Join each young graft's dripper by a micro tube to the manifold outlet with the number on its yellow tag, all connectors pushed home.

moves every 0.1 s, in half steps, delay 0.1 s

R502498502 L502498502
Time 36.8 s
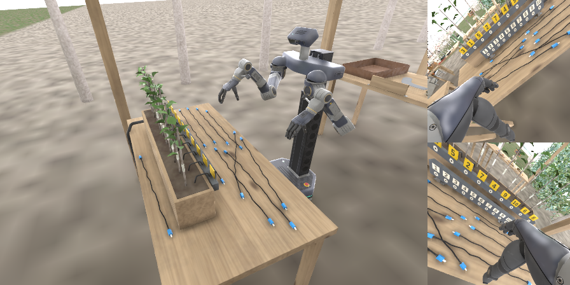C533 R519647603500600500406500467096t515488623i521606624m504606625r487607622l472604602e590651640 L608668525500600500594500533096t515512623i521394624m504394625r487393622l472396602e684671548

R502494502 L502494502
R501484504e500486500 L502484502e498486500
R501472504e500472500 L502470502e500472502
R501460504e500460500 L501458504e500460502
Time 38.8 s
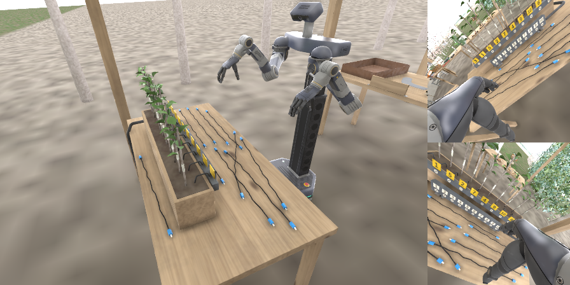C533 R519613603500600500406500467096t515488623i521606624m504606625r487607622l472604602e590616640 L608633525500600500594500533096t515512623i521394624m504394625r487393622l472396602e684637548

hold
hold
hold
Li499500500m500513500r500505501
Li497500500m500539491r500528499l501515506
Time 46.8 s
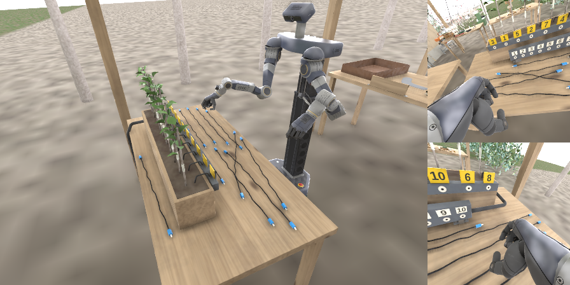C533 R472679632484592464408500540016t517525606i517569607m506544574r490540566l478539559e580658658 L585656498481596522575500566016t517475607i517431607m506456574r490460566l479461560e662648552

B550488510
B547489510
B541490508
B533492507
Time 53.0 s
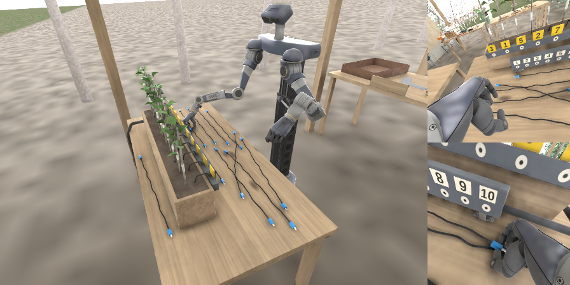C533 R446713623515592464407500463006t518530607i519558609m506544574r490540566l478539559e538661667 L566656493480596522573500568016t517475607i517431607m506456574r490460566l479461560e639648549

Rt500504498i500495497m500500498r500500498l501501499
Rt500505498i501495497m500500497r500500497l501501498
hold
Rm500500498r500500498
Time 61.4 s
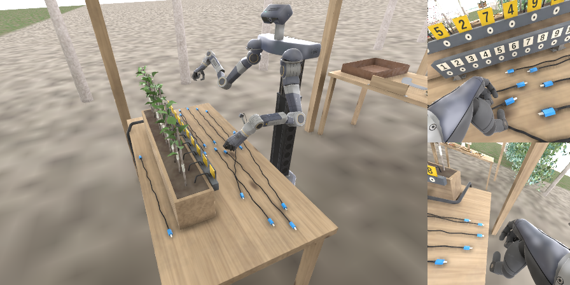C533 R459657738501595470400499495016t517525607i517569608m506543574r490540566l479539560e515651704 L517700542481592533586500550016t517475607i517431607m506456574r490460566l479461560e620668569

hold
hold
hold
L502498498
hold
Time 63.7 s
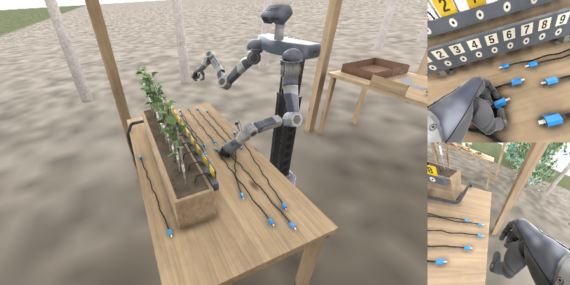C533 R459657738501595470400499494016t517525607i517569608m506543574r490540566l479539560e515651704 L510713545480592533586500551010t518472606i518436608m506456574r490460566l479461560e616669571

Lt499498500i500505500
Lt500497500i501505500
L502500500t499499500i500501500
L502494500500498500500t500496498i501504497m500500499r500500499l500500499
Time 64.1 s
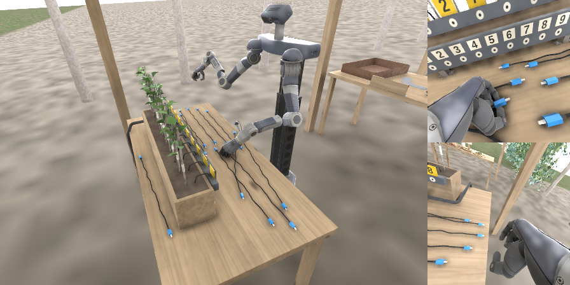C533 R459657738501595470400499494016t517525607i517569608m506543574r490540566l479539560e515651704 L510713545480592533586500551006t518470607i518441608m506456574r490460566l479461560e616669571

L502486500502494498500t500491496i501509495m500500497r500500497l501500497
L502476500504488499500t501490496i502510495
L504470501504480499500t501495498i501506498m500500497r500500497e501502504
L504470501505472497500m500500497r500500497l501500497
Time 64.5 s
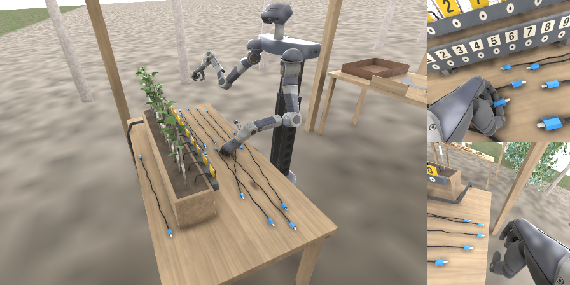C533 R459657738501596470400499494016t517525607i517569608m506543574r490540566l479539560e515651704 L510710545478591534582499557003t517468606i519443607m506456572r490460564l479461557e616670572

L504468501507468497500m500500497
L502468500507468497500t500495497m500500497r500500497
L502468500507466497500m500500497r500500497l500500498
L501472494507466497500
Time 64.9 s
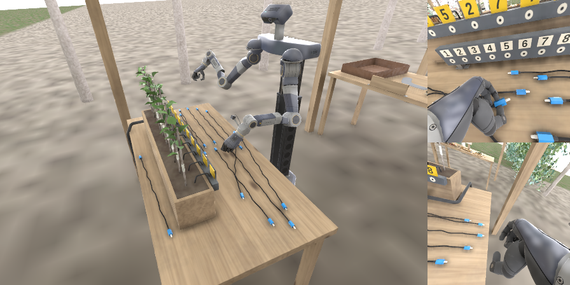C533 R459657738501595470400499494016t517525607i517569608m506543574r490540566l479539560e515651704 L510702545471590532563493577003t518467607i518442607m507456568r490460560l479461554e614671575

L500476490509466496500m500500497r500499497l500499498
L497484483509466496500
L493490474507464497500m500500497l500499499
L492496468507464497500
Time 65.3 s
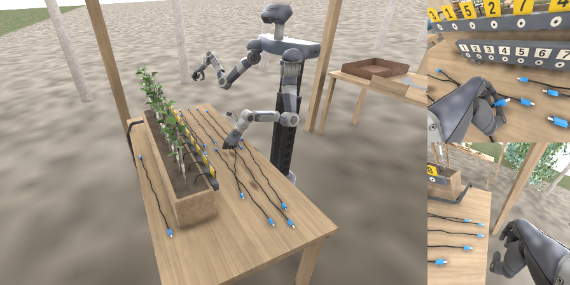C533 R459657738501595470400499494016t517525607i517569608m506543574r490540566l479539560e515651704 L508698541466589529540487590003t518467606i518442607m507456564r490460557l479460552e610671573

L491500464507466495500m500499498r499499499l500499499
L489500461507466495500e470480466
L489502461507466497500e470480468
L489502461507466497500r500498499l500499499
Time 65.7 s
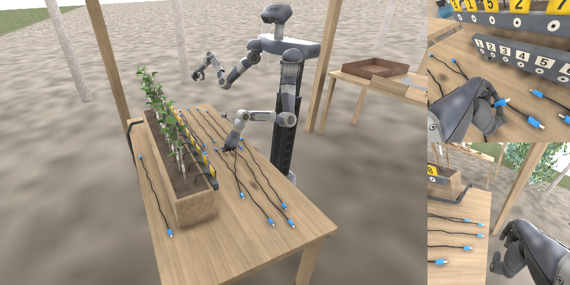C533 R459657738501595470400499494016t517525607i517569608m506543574r490540566l479539560e515651704 L505699533461589524515481597003t518467606i518442607m507455563r490459557l478459551e604667567

L489500461507464497500
L489500461507464497500
L489502463507466497500
L489500463507466497500
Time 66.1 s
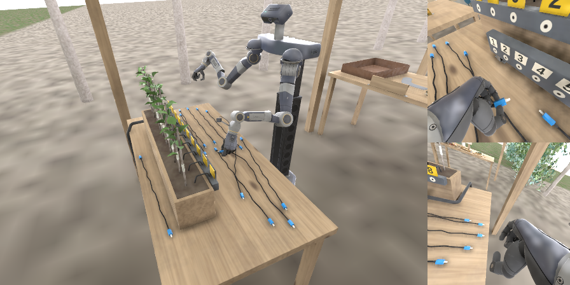C533 R459657738501595470400499494016t517525607i517569608m506543574r490540566l479539560e515651704 L502699524458589518489475596003t518467606i518442607m507455563r490457556l478458551e596663562

L487500463507466495500
L483502464507470497500
L478504467504476499500
L475504473504482499500
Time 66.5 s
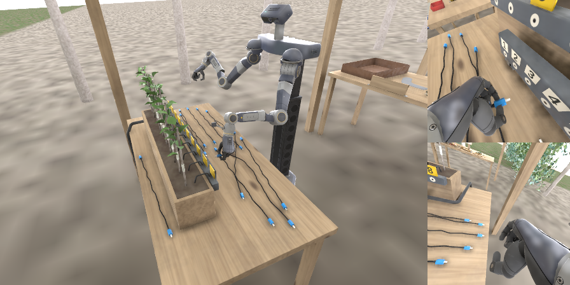C533 R459657738501596470400499494016t517525607i517569608m506543574r490540566l479539560e515651704 L498700516456589512467471590003t518467606i518442607m507455563r490457556l478458551e586657559

L472502476502488498500
L475502483
L482502490
L493502497
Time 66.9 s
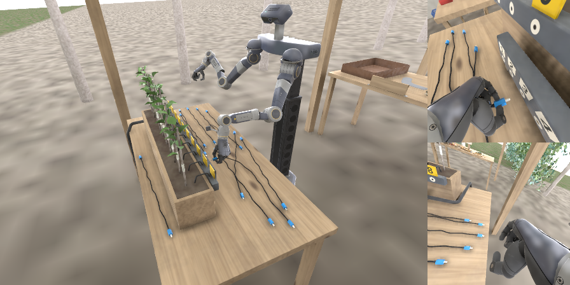C533 R459657738501595470400499494016t517525607i517569608m506543574r490540566l479539560e515651704 L492701512457589511462470588003t518467606i518442607m507455563r490457556l478458551e579652557

hold
hold
hold
L491500494504494501500
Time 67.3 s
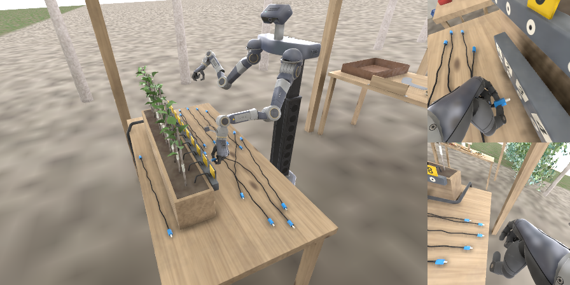C533 R459657738501595470400499494016t517525607i517569608m506543574r490540566l479539560e515651704 L492701512456589511462471588003t518467606i518442607m507455563r490457556l478458551e578652557

L480500490506490499500
L477498492504492499500
L483498493
L489498494
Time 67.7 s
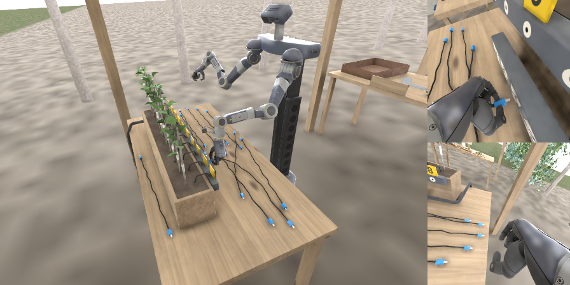C533 R459657738501595470400499494016t517525607i517569608m506543574r490540566l479539560e515651704 L487702510456589512457468584003t518467606i518442607m507455563r490457556l478458551e571646557

L491498496
L493498497
L493498497
Li501507497
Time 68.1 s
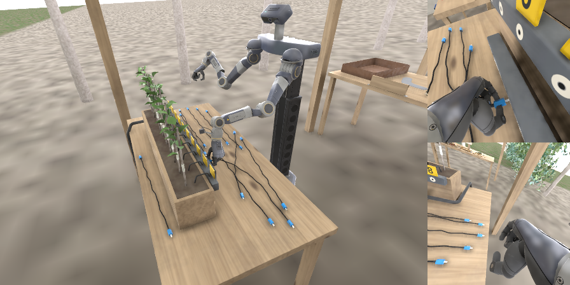C533 R459657738501595470400499494016t517525607i517569608m506543574r490540566l479539560e515651704 L485702509456589512457468584003t517467606i518442607m507455563r490457556l478458551e569644558

Lt502495497i502508496
Lt502493497i502510495
Lt502492496i502511494
Lt502488493i502515491m500500501l500501501
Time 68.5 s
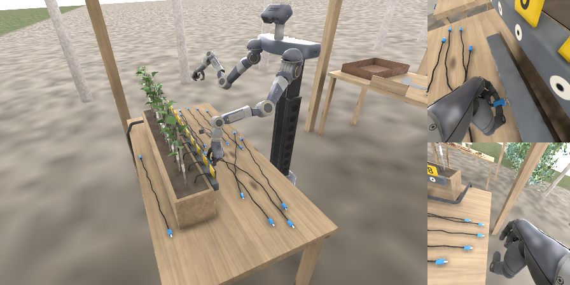C533 R459657738501595470400499494016t517525607i517569608m506543574r490540566l479539560e515651704 L485702509456589511457468584003t516466606i519442607m507455563r490457556l478458551e568644558

L496496499t504477485i505523483r500500501
L496496501t506470478i507528475
L491494502i506528474
L489492502t506470478i507530474r500500499
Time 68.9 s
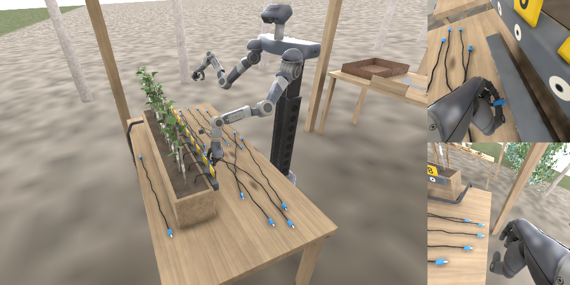C533 R459657738501596470400499494016t517525607i517569608m506543574r490540566l479539560e515651704 L484702509457589512456468584001t516464605i519442607m507455563r490457557l478459551e568643558

L485490501m500500499
L484490501i508531474l501499499
L480490498
L478490498
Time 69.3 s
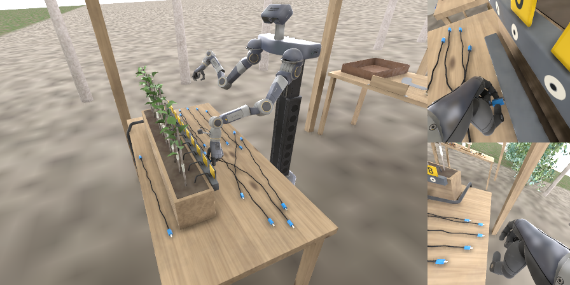C533 R459657738501595470400499494016t517525607i517569608m506543574r490540566l479539560e515651703 L484702509457590512456468584000t514462604i518440607m507455563r490457556l478458551e565641558

Lt509474480i508532472
Lt509473479i508532475
hold
hold
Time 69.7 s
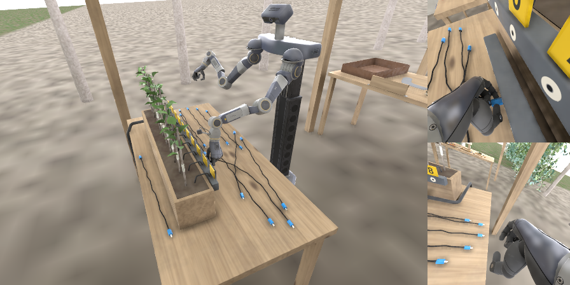C533 R459657738501595470400499494016t517525607i517569608m506543574r490540566l479539560e515651703 L483702509457590511455468584000t512461603i518439607m507455563r490457556l478458551e564640559

hold
hold
L494494499i508531476
L500498498t509478484i507529480m500500502r500500501l500501501
Lt507491496i503515492m500501506r500501504l501502504
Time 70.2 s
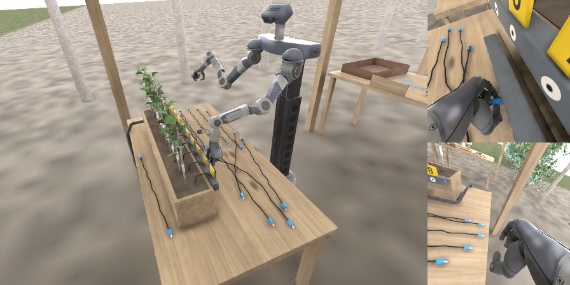C533 R459657738501595470400499494016t517525607i517569608m506543574r490540566l479539560e515651704 L483702509456589511456468584000t513461603i518440607m507455563r490457556l478458551e565641558

L500498500t505506502i500499500m500502508r500502509l500501505
L506496503t504509503i499495501m500500506r500502506l500502505
L513496505502498500500t504509503i499494501m500500506l500501503e516508491
L521498506t502507502i499495501m500500505r500500502l500500502e518510491
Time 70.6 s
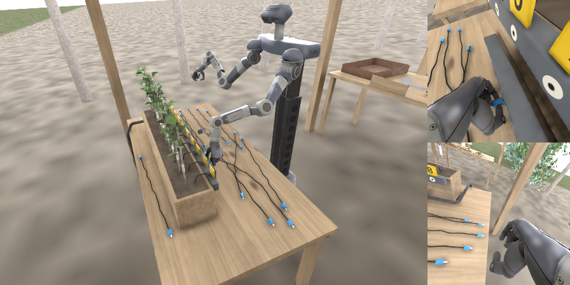C533 R459657738501596470400499495016t517525607i517569608m506543574r490540566l479539560e515651704 L484702510456589511456467583010t518471607i518435608m507456572r490459563l478461557e568643557

L525498509502496498500t501502500i500498500l501500502
L525496509m500500501r500500502
L523498508502496500500t499499499i500501499r500500502l500500502
L516498503t499499500i500501500
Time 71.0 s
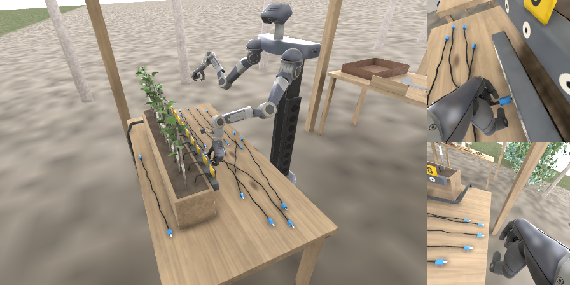C533 R459657738501595470400499495016t517525607i517569608m506543574r490540566l479539560e515651704 L489701511456589511453466582011t518472606i517434608m507457574r490459566l479460559e572647557

Ll500500501
hold
hold
Lt500496500i500504500
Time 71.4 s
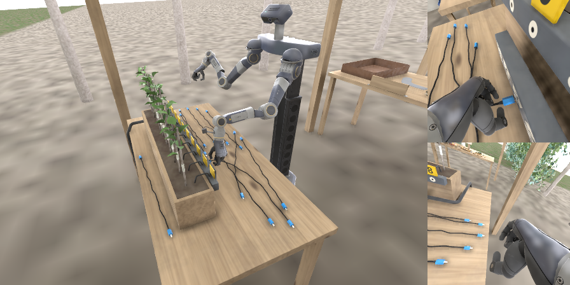C533 R459657738501595470400499494016t517525607i517569608m506543574r490540566l479539560e515651704 L489701511456589511453466582011t517471607i517435608m507457574r490459566l479461559e573647557

Li500505500
Lt500496500i501505500
Li501505500
Lt500498500i501504500
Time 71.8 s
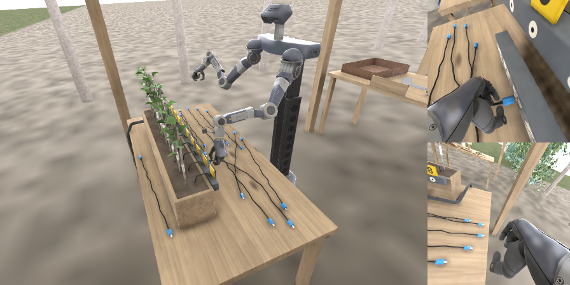C533 R459657738501595470400499494016t517525607i517569608m506543574r490540566l479539560e515651704 L489701511456589511453466582004t517467607i518440608m507457574r490459566l479461559e573647557

Lt500498500i500503500
Lt500497500
Lt500497500
Lt500499498i500503498r500500499
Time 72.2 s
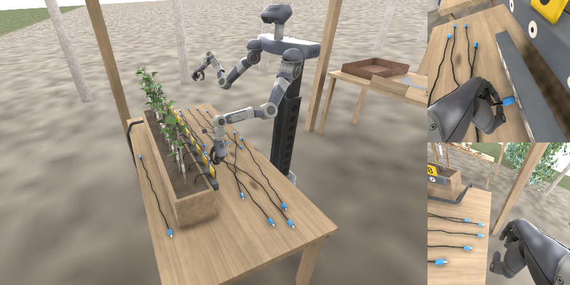C533 R459657738501595470400499494016t517525607i517569608m506543574r490540566l479539560e515651704 L489701511456589511453466582000t517464607i518443608m507457574r490459566l479461559e573647557

Lt501493495i502509495m500500497r500500497l500500498
Lt500499499i500502499m499500500r500501500l500501500
L500498500t501495498i501505498m500500498r500500498l500500499
L496498499t501490495i501509495m500500497r500500497l501500497
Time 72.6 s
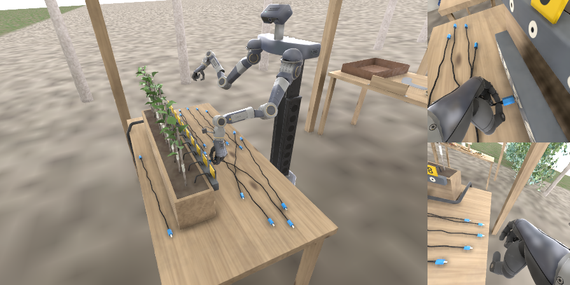C533 R459657738501595470400499494016t517525607i517569608m506543574r490540566l479539560e515651704 L489701511456589511453466582000t517463605i519445607m506457573r490460565l478461559e573647557

L490496498t502491495r500500497l501499497
L486494497t501493497i501507497m500500497r500500497
L483492495t502495498i501505498m500500497r500500497l501499498
L481490494t502497499i501504499m500500497l500500498
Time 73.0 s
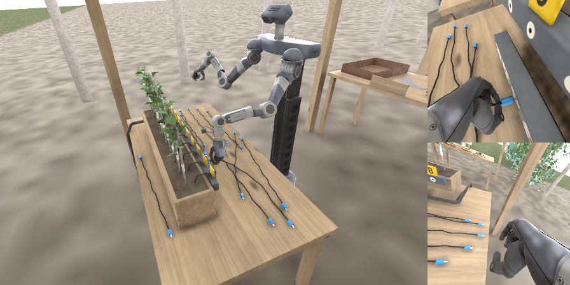C533 R459657738501595470400499494016t517525607i517569608m506543574r490540566l479539560e515651703 L488701510457589511452467581000t515462606i519445607m507457568r490460560l479460555e570645557

L479490494i501504499m500500497r500500497l500500498
L474488495t502498499i500503499r500499498l500499498
L476490495m500499499l500499499
L477490493t502499500m500499501r499499501l500500501
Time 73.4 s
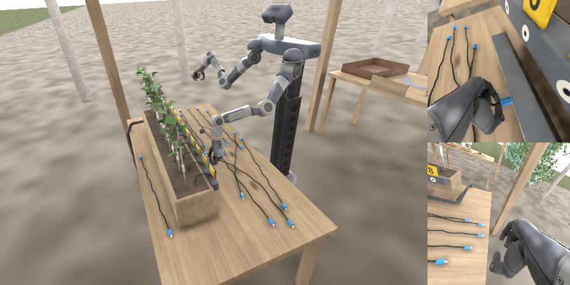C533 R460657738501595470400499494016t517525607i517569608m506543574r490540566l479539560e515651703 L487701510457590512452466581000t516462606i519444608m507456566r491459558l479459553e568642557

L477490493i501502499m500500502r499500502l500501502
Lm500500503r500500503l500501503
Lt501500500m500501503r500500503
Li500503500m500500503
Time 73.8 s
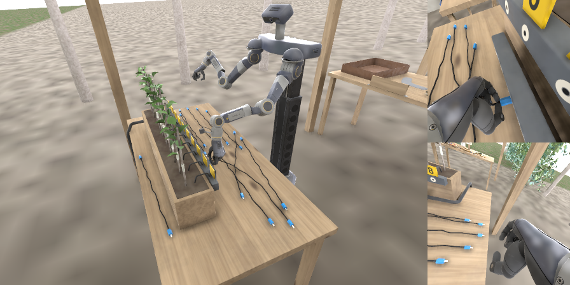C533 R460657738501595470400499494016t517525607i517569608m506543574r490540566l479539560e515651703 L487701510457590512452466581000t516462605i519444607m507456569r490459561l478460556e567642557

Lt502499500i501504499
Lt502498500i501505499m500500499r500500499l501500499
L479490494
L490494498t502502500i500501499m500500499r500500499l501500500
L502496500t501508501i499493500m500500502r500500502l500500502
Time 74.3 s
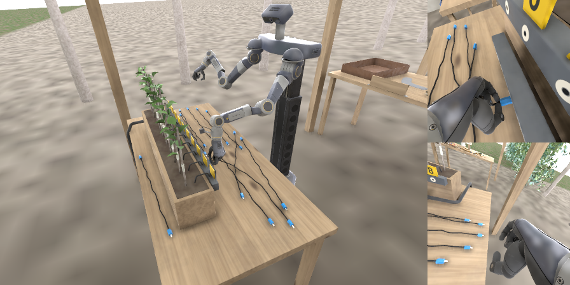C533 R459657738501595470400499494016t517525607i517569608m506543574r490540566l479539560e515651703 L487701510456589511453466581000t516462605i519444608m507457569r490459561l479460555e568643557

L513484498498504502500t501512501i499488499r500499503l500500503
L524466501498506500500t501513502i498488500r500499503
L539458508498514502500i499493500m500500502r500500502l500500502
L548456515497522504500t500503500m499500503
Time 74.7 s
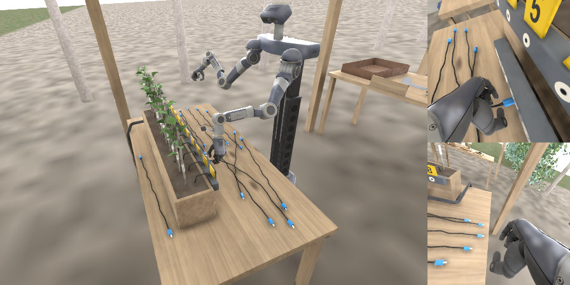C533 R459657738501595470400499495016t517525607i517569608m506543574r490540566l479539560e515651704 L492694511456589513460468586016t517475607i517431607m507457572r490459565l479460559e576648555

L548462528495528503500r500501501e560534495
L537470540493532503500r500501501l500501501e557532501
L522480555493534503500m500500501
L509484569493536505500
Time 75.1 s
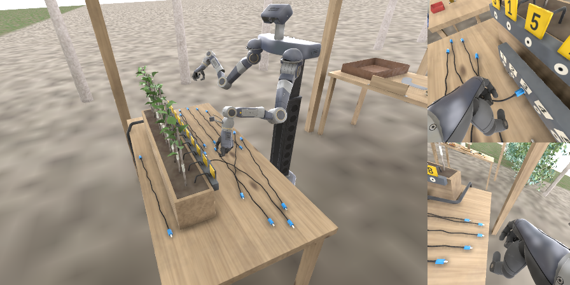C533 R459657738501595470400499494016t517525607i517569608m506543574r490540566l479539560e515651704 L499688521458589519482471594016t517475607i517431608m506457574r490460566l478461560e588656556

L499488577493536505500
L492490582493536505500
L490490584493536505500e513516515
L490492586493536505500e510512512
